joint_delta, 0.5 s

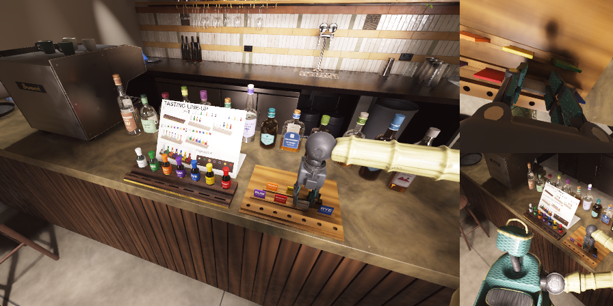R joints 129 81 46 128 91 82 -100, 532 -418 54, 0 0 -100, -57 -82 0, 43. Torso joints 673. Base. Head -16 36. Camera 134 -25 617, 78 -22 -59, -27 -96 0

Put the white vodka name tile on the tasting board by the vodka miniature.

R488414551512555490579490 B500500500
